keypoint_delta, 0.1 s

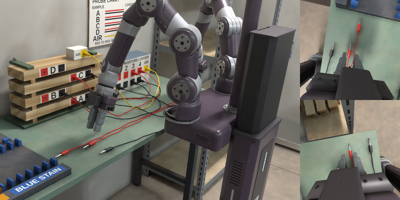R 297 580 1808, 23 93 29, 81 -1 -59, 24. L -159 578 1170, -22 93 -30, -81 0 59, 24. Base. Camera 651, 3 37 93, 100 -7 0

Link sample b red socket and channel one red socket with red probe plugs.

R499508499 L498520497505499496498499502
